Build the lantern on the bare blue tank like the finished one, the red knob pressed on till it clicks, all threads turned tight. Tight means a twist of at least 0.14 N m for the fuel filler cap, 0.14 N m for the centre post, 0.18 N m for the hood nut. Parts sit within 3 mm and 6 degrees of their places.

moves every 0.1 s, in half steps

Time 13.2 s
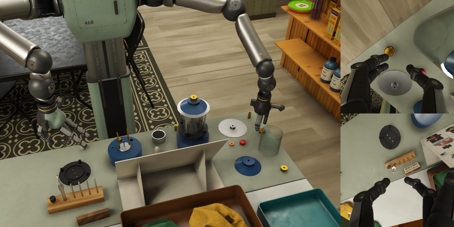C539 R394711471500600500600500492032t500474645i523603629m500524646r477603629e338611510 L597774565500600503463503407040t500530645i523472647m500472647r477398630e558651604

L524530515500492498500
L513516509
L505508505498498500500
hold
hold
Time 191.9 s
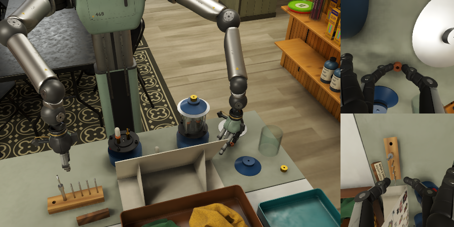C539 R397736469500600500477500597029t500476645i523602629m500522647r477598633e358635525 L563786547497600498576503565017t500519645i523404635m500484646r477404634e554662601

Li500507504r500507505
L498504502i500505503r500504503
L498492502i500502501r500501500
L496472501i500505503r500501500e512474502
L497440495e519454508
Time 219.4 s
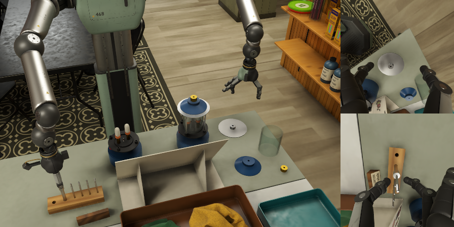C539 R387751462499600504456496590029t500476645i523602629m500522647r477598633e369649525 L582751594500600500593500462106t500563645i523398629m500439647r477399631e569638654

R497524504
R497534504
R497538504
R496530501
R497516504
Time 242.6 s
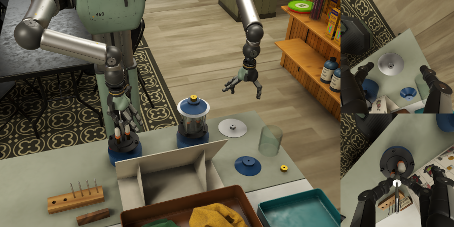C539 R440736525500600500593500463013t500484644i523581644m500514646r477586642e373637524 L582750594500600501592500462106t500563645i523398629m500439647r477399631e569639654

R500500502500550500500t500501500m500499500r500501500
R500500502500490498500t500499500m500501500
R499500504500432498500
R499502504500394500500t500500499m500501500
R497502504498380500500t500500499r500499501e518466503
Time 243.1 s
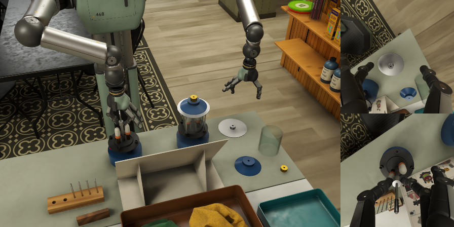C539 R440736526500600500600500496017t500481645i523580644m500516646r477587641e374634524 L582751594500600501593500462106t500563645i523398629m500439647r477399631e569639654

R498502502498380500500t500499500i500501499m500502500r500501500
R496500499500382500500t500499500r500500501
R496502501500382500500r500501500e517464505
R496502501500380500500 Le503496494
R495502503500380500500i500506497r500505497
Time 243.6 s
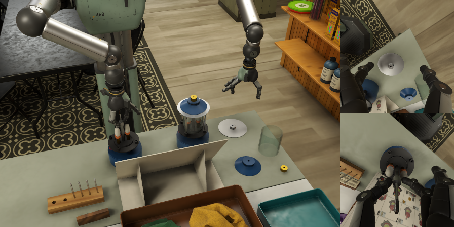C539 R440736525500600500548500587020t500480645i523581643m500517646r477587641e378625525 L582751594500600501593500462106t500563645i523398629m500439647r477399631e569639654

R496500501500380500500i500511494m500501500r500509494
R496502501500382500500i500514492r500510492
R498500502500382500500i500513491m500501500r500510492e522464510
R498502502500382500500t500499500i500510492m500501500r500508494
R496500501498380500500i500507494r500508494
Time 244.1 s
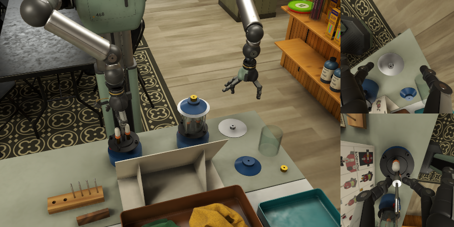C539 R440736525500600500443500582021t500480645i523598633m500518646r477598633e383617527 L582751594500600501593500462106t500563645i523398629m500439647r477399631e569639654

R496500501500380500500i500505496r500504497e522464512
R496502501500382500500i500503497r500503497
R498502500500382500500e515478509
R498502502500384500500
R498502502500388500500i500502498e504492503
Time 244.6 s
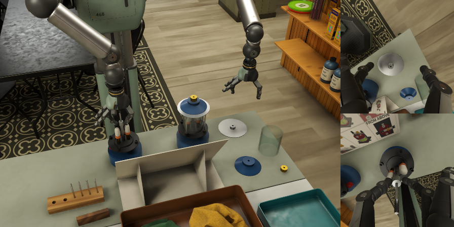C539 R440736525500600500401500488022t500479645i523598633m500519646r477602629e388611530 L582751594500600501592500462106t500563645i523398629m500439647r477399631e569639654

R498500502500386498500i500502498e493504497
R496500499500386498500e496500499
R496502499500388500500e500500500
R498502502500398500500i500502498
R500502502500438500500e506494503
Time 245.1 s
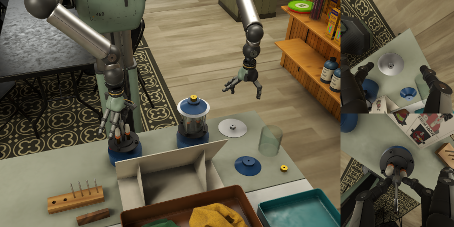C539 R440736525500600500455500411022t500479645i523597634m500519646r477603629e387611530 L582751594500600501592500462106t500563645i523398629m500439647r477399631e569639654

R500500502500478500500
hold
hold
R498502502t500502500i500507494m500499500e496504497
R501502504t500505500m500496500e491512494
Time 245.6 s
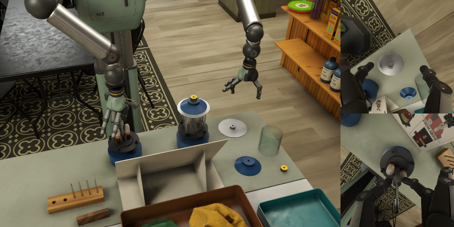C539 R440736525500600500458500409021t500480645i523598633m500519646r477603629e387611529 L582750594500600500593500462106t500563645i523398629m500439647r477399631e569639654

Re494508497
Rt500505500i500503497m500496500e493508497
Rt500505500m500501500
R498502502500510500500t500504498m500492497r500498501e487514493
R498502502498550500500t500509496i500498502m500483493r500494505e476534487
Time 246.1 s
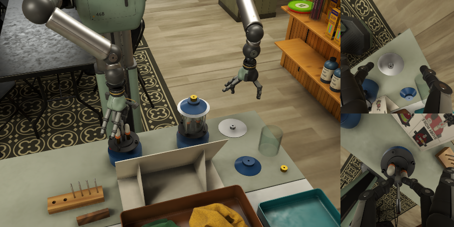C539 R440736526500600500456500410016t500484645i523600632m500517647r477602629e385615528 L582751594500600500593500462106t500563645i523398629m500439647r477399631e569639654

R498502500498594500500t500513494i500496504m500476489r500494505
R496500501500614500500i500494505r500494505
R497500504500618498500i500493505r500494505
R499500504500620500500t500513494i500494505m500478490r500493505e487522495
R499500506500620500500r500493504
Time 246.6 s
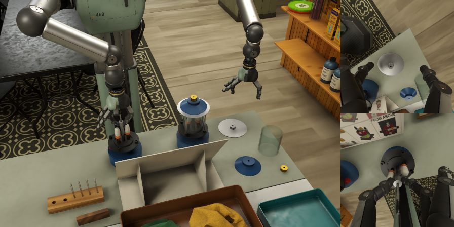C539 R440736525500600500400500500013t500485644i523592638m500515646r477592637e378625525 L582751594500600501592500462106t500563645i523398629m500439647r477399631e569639654

R499500506500618500500i500496503r500493504
R499500506500618498500i500498501r500493504
R499500504500620498500r500493504e496516499
R501500504500618500500
R503500505500620500500i500502499r500494503
